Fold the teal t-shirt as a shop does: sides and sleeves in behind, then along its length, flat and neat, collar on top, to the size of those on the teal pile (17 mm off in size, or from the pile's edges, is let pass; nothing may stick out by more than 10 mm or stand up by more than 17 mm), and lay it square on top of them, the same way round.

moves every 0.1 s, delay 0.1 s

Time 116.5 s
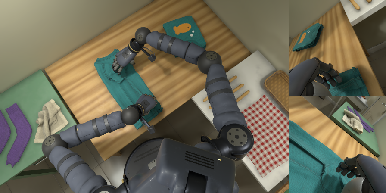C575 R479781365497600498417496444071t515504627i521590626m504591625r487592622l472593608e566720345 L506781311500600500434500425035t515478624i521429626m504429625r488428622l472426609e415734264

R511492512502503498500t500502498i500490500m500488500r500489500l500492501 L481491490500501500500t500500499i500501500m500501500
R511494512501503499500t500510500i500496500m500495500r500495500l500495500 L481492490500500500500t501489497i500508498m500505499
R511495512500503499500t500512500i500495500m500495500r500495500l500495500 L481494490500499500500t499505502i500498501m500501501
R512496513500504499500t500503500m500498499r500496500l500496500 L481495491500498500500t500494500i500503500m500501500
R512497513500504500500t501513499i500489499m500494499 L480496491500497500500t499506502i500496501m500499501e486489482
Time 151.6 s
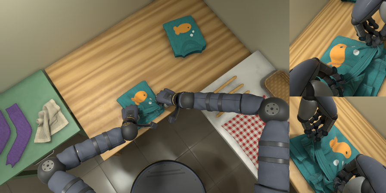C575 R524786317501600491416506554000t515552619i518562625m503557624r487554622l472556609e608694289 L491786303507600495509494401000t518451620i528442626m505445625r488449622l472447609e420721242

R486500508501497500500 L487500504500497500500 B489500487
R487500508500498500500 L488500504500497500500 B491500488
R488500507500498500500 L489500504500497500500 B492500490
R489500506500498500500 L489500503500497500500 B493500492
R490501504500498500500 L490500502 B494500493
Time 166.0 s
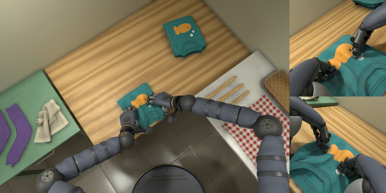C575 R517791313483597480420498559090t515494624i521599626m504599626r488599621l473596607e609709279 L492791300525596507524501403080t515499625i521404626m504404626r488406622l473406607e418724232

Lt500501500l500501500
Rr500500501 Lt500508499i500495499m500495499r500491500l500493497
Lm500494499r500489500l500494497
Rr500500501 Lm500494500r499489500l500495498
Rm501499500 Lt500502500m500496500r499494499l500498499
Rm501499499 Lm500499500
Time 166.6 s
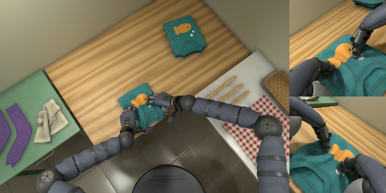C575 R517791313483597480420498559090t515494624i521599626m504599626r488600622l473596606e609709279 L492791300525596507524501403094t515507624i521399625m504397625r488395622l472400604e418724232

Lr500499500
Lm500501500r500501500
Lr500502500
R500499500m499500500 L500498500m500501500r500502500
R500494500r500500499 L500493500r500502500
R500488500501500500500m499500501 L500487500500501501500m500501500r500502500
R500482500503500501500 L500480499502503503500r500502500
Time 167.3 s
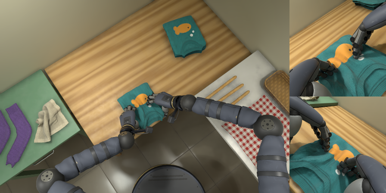C575 R517789313483597480420498559089t515494624i521599626m504599625r488599621l473596606e610707279 L491789300525597507524501403094t515508624i521399625m504398625r488397621l473401605e418723232

R503478501506501501500 L498477497505504506500
R508478505510501501500e507473500 L494477495507506509500e493488495
R512479509512501501500r500500501e514481498 L490479491508508510500e491487490
R517482514513501501500 L484482488508509511500e487486482
R520485519513501502500 L480487485508509510500
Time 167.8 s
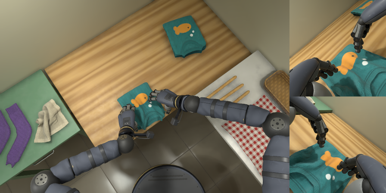C575 R520779316481598494420489559089t515494624i521599626m504599626r488600621l473596606e614697279 L489779298514598514515512402094t515508624i521399625m504399625r488398621l473401605e415718230

R523490521512501502500 L478491484508508509500
R522495519510501501500 L480495485506506508500
R516498515507501500500 L485497489504504506500
R509500510504500500500 L491500494502502503500
R504500504502500500500 L496501498
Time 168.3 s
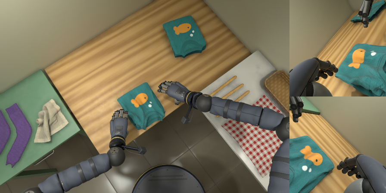C575 R530774326479597514422475557089t515494624i521599626m504599626r488600622l473596606e625700276 L478774291501597525499525403094t515508624i521399625m504399625r488398621l473401605e409713217

hold
hold
R500500500
Lt504498501i501498500
Lt529482502i502489496m500493500r500498500l499498499
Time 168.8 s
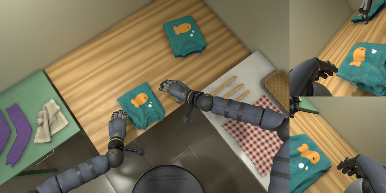C575 R531774327479597515422474557089t515494624i521599626m504599626r488600622l473596606e626701275 L477775291501597526498526403094t515508624i521399625m504399625r488398621l473401605e408712215

Lt553453490i504473486m500481497r499486497l497496498
Lt553426471i505465477m500464489r497477492l493488492
Lt522416455m500459480r496470485l490482486
Lt490434460i502488489r496473481l491483485
Li501496495m500487489
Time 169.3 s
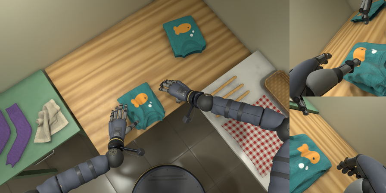C575 R531774327479597515422474557089t515494624i521599626m504599626r488600622l473596606e626701275 L477775291501597526499526403048t578422589i526362603m504355610r484369610l465388597e408712216

Lt485486493i500496495m500495494r499491491
Lt491495498l498496495
Rt503502501i500502499m500501500 Lt495497499
Rt529520501i501509497m500509500r500503499 Lt497498499i500499499
Rt553548489i503528487m500525496r499514497l497506497 Lt498498499
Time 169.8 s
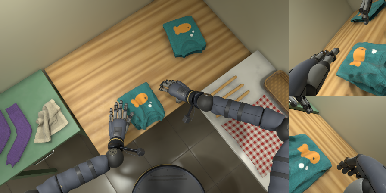C575 R531774327479597515422474557089t518496625i521600625m504599626r488600622l473596606e626701275 L477775291501597526499526403030t556397575i526357597m504347602r482355598l461381590e408712216

Rt553572470i505536478m501536490r497528490l493514492 Lt498499499l499496495
Rt520582455i505532476m501537482r496532484l490520486 Lt499500500
Rt489564460i503518484m501528482r496528481l490523480 Lt501500500
Ri501508492m500515488l494514486
Rt489512493m500507493r499509491
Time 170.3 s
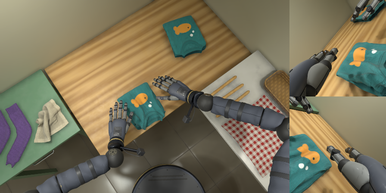C575 R531774327479597515422474557036t567595579i527642598m504649607r483639603l462618591e626701275 L477775291501597526499526403029t555396574i526357597m504347602r482355598l460380589e408712216

Rt493505498l499503496
R499501499t495502500m500502498r500502498 L500500501500501500500
R496502497500500501500t496502499l499503497 L499502505501502500500
R490505494501501502500 L498505511502503500500
R484508491502501502500l499502497 L498509518502505500500
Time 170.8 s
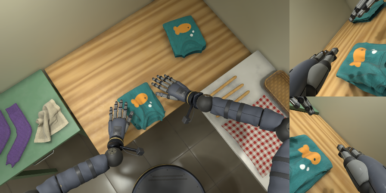C575 R530775326478596515422473557030t556604575i527644597m504654602r482645597l461622587e626702275 L477775292501596527497527404029t556396574i526357597m504347602r482355598l460380589e408712215

R480513488502502502500l499502497 L497513524503507499500
R478515486503502503500l500500499 L496517526504508499500
R478518486503502504500 L496520525505509499500
R480520487503502504500 L497521523505509499500
R483521489503503504500e490537490 L497522520505509499500
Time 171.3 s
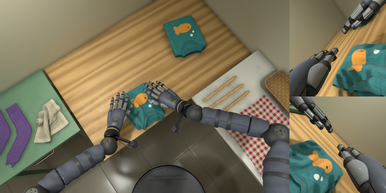C575 R519783320474594520426467558030t556604574i527644597m504654602r482645597l460623585e624721273 L475784305506594532484533407029t556396574i526357597m504347602r483355598l460380589e410715219

R486522491503503504500 L497523516505509499500
R490523493503502504500 L498524512505509499500e505513504
R493524495503502503500 L498524508505508499500
R496524497503502503500 L499524504504507499500
R499522499 L499524501502504499500
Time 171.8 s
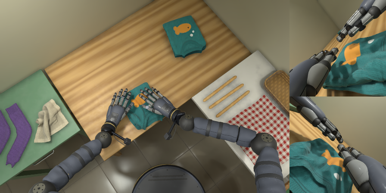C575 R513796316469591527431459560030t556604574i527644597m504654602r482645597l460623585e619743265 L474798313514591539468541415029t556396574i526357597m504347602r483355598l460380589e413725221

R500518499 L500519500501502500500
R500513500 L500513500
R500510500 L500509501
R500508500 L500508500
R500507500 L500508500
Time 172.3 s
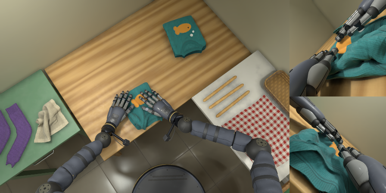C575 R512803316468591528432458560030t556604574i527644597m504654602r482645597l460623585e617747262 L474805313515591539467542416029t556396574i526357597m504347602r483355598l460380589e415730220

R500507500 L501506500
R500505500 L501504500
R500503500 L500503500
L500502500
hold
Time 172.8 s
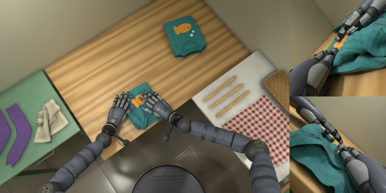C575 R512805316468591528432458560030t556604574i527644597m504654602r482645597l460623585e616749261 L474807313515591539467542416029t556396574i526357597m504347602r483355598l460380589e416733220

hold
hold
R501498500 L499497499
R501495500 L498494498
R500489500 L497489497
R500485499 L497486496
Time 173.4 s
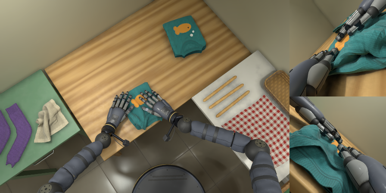C575 R513804316468591528432458560030t556604574i527644597m504654602r482645597l460623585e617749261 L474806312515591539467542416029t556396574i526357597m504347602r483355598l460380589e416732219

R500485499 L498486494
R500488500 L499489491
R498492504 L501492486
R496497507e495494506 L504495481
R493500512e490494507 L507496477
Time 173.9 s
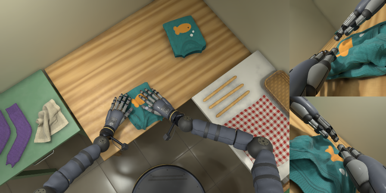C575 R512798317468591528432458560030t556604574i527644597m504654602r482645597l460623585e618745263 L473800307515591539467542416029t556396574i526357597m504347602r483355598l460380589e412727216

R491500517e486493508 L509497476
R491501519e483493508 L511499478
R491500518e483493507 L513499480
R493500514e486495505 L517499483
R495501510e490498503 L522499485
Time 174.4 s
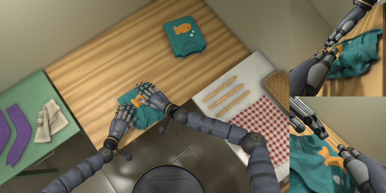C575 R507798326468591527432458560030t556604574i527644597m504654602r482645597l460623585e610741267 L479799296515591540467542416029t556396574i526357597m504347602r483355598l460380589e410725211

R498506505e493503499 L526499487e504507508
R500510501e496506497 L526499490e505508509
R500510499 L523499493e506509508
R500508500 L517501495e505508506
R499507500 L510503497
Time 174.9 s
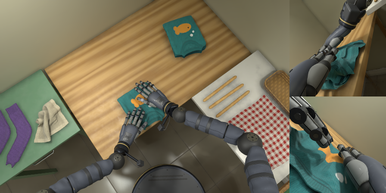C575 R507802328468591528432458560030t556604574i527644597m504654602r482645597l460623585e607742267 L491798290515591539467542416029t556396574i526357597m504347602r483355598l460380589e413729214

R500508500 L504506499
R501507500 L501507500
R500505500 L500506500
R500504500 L499505499
L499504497
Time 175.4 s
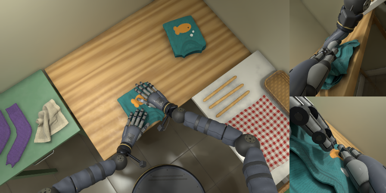C575 R507806328468591528432458560030t556604574i527644597m504654602r482645597l460623585e605745266 L493802289515591539467542416029t556396574i526357597m504347602r483355598l460380589e414732215

R500501500 L498505496
L497507494
L496509494
L496508494
L497506495
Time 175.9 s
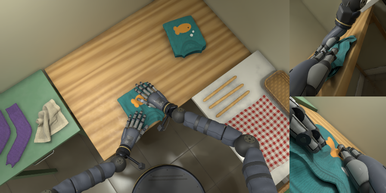C575 R507806328468591528432458560030t556604574i527644597m504654602r482645597l460623585e605745265 L492805287515591540467542416029t556396574i526357597m504347602r483355598l460380589e414733213

L498504496
hold
L500501499
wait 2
R500499500 L500499500
R500494500 L500496500
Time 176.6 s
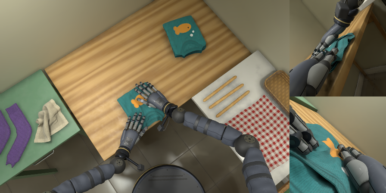C575 R506806328468591528432458560030t556604574i527644597m504654602r482645597l460623585e605745265 L491806286515591539467542416029t556396574i526356597m504347601r483355598l460380588e414733212

R501487500 L500491500
R502480500 L500485500
R505476499 L500480499
R514477499 L496479497
R525480499 L490482493
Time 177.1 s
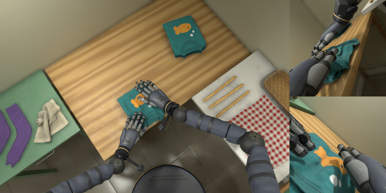C575 R508797328468591528432458560030t556604574i527644597m504654602r482645597l460623585e609741268 L491799285515591539467542416029t556396574i526357597m504347601r483355598l460380589e412730212

R537485499 L484485489
R542489499e539486497 L481487487
R536494499e532488496 L484491489
R524498499e521492496 L489496492
R512500499 L494499496
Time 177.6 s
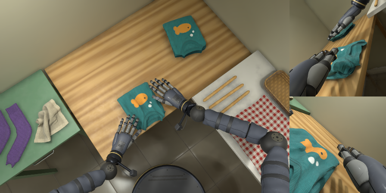C575 R526791327468591528432458560030t556604574i527644597m504654602r482645597l460623585e626734267 L483793280515591540467542416029t556396574i526357597m504347602r483355598l460380589e408720204

hold
hold
hold
R492501496 L506501501
R483501491500501500500 L512502502
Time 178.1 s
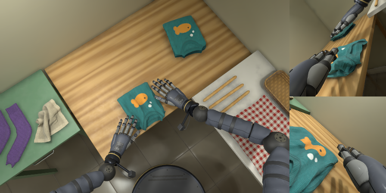C575 R528791327468591528432458560030t556604574i527644597m504654602r482645597l460623585e629733267 L482793279515591539467542416029t556396574i526357597m504347602r483355598l460380589e407719203

R473504484 L519504503
R467507480500502500500 L523507504e508518517
R468511481500503500500 L521511504
R474514485 L516513503
R484518490501502500500 L510516501
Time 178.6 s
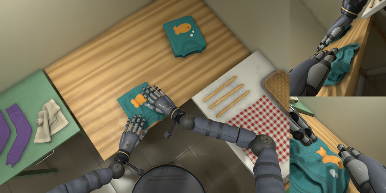C575 R513795318469591528434458562030t556604574i527644597m504654602r482645597l460623585e620742265 L492797281515591539467542415029t556396574i526357597m504347602r483355598l460380589e410727210

R492519494e489516491 L505516500
R497518497500501500500e493511493 L502514500
R499515500e495508495 L500512500
R500513500e496507495 L500510500
R500510500e497506496 L500509500
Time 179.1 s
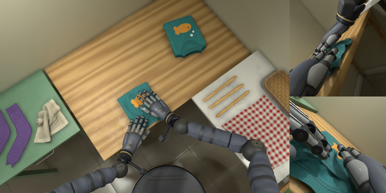C575 R510804316470591529435458563030t556604574i527644597m504654602r482645597l460623585e614750261 L494804281515591539467542416029t556396574i526357597m504347602r483355598l460380589e413733211

R500508500e498505496 L501507500
R500506500e498504497 L500506500
R500504500e499502498 L500505500
R501504500e499502499 L500504500
R501504500e499501499 L500503500
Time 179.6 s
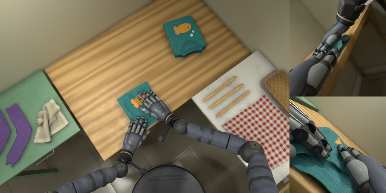C575 R510807316470591529435458563030t556604574i527644597m504654602r483645597l460623585e612752259 L494808281515591540467542416029t556396574i526356597m504347601r483355597l460380588e415735212

R500504500r500499501e499501499 L500503500
Rm500499501e499501500
hold
hold
Rr499499501 Lm501500501
Rm500498501
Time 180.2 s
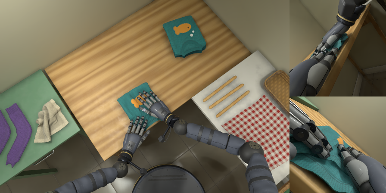C575 R510808316470591530435458563030t556604574i527644597m504654601r483645597l460623585e612753259 L494808281515591540467542416030t556396574i526356597m504347601r482355597l460380588e415735212

hold
Rr500498501
Rm500499502 Lm500501501
hold
Rr500499502
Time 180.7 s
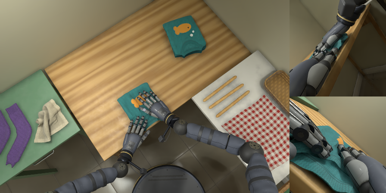C575 R510808316470591530435458563030t556604574i527644597m504653601r482644597l460623585e612753259 L494808281515591540467542416030t556396574i526356597m505346602r483355597l460380588e415735212

hold
hold
hold
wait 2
R500494500 L500495500
R500487500 L500489500
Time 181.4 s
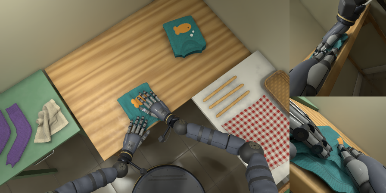C575 R510808316470591530435457563030t556604574i527644597m504653602r482645598l460623585e612753259 L494808281515591540467542416030t556396574i526356597m505347602r483355597l460380588e415735212

R501480501 L500482500
R504474501m500500499r500501499 L499477499
R513474505m500501499 L494476494
R522477508e523479508 L489479487
R533482512e529478505 L483484480
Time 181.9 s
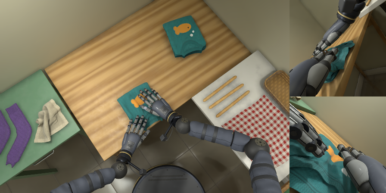C575 R512798317470591529435458563030t556604574i527644597m504653602r482644598l460623585e617747262 L493799280515591539467542416029t556396574i526356597m505347602r483355597l460380588e412730210

R538487514e531480501 L479488477
R533493512e525485499 L482493480m500500499
R523497508e516490499 L488497486
R511500504e508495499 L493500493
Re502498500
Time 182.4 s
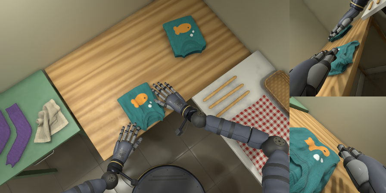C575 R528792323470591529435458563030t556604574i527644597m504653602r482645598l460623585e630738263 L484793271515591540467542416029t556396574i526356597m505347602r483355597l460380588e407718201

R500500500
hold
hold
hold
R502496496501501501500 L501495506498501501500
